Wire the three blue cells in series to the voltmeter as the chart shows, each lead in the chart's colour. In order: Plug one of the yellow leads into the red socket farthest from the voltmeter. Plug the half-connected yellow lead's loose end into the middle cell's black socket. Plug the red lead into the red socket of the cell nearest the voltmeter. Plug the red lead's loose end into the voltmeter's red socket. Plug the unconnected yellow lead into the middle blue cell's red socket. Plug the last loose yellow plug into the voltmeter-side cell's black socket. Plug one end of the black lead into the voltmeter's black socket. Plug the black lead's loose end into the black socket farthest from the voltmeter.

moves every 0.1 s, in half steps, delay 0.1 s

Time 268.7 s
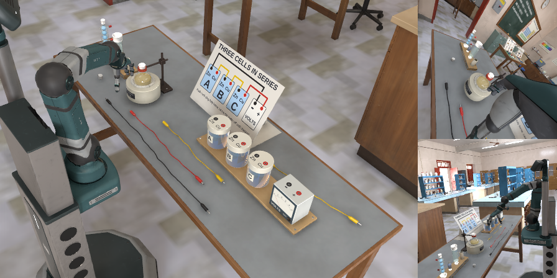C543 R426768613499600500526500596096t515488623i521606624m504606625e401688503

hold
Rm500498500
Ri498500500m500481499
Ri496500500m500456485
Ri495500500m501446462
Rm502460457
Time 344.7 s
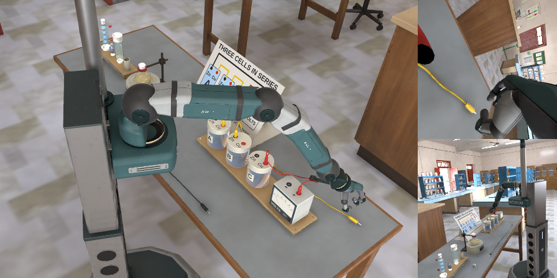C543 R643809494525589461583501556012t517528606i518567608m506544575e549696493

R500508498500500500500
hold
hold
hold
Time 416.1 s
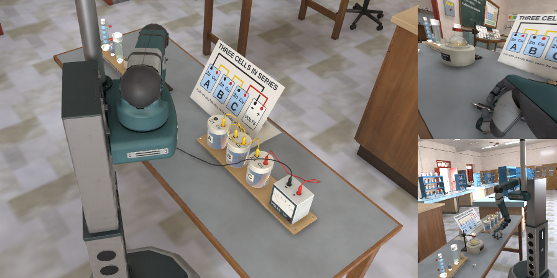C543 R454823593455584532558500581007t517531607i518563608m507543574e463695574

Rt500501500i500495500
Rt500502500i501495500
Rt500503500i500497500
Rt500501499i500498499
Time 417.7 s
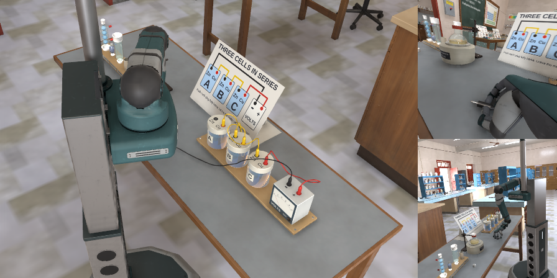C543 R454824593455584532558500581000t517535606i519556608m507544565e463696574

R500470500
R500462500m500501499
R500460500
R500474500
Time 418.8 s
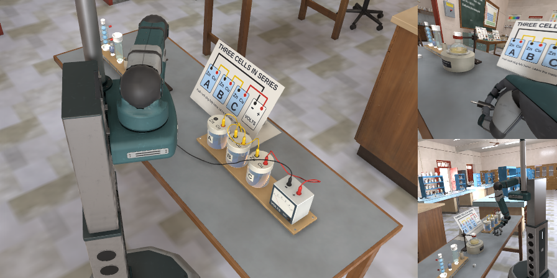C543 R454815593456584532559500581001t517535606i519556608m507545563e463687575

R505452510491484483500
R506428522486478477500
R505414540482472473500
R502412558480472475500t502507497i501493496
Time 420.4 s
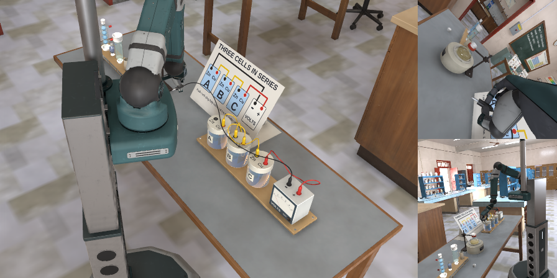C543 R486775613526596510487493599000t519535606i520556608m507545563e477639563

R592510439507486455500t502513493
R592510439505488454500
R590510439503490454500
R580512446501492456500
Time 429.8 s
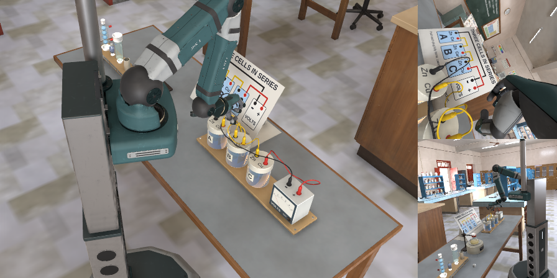C543 R540765563549586512540465585012t517528606i518566608m507543574e518641542

done
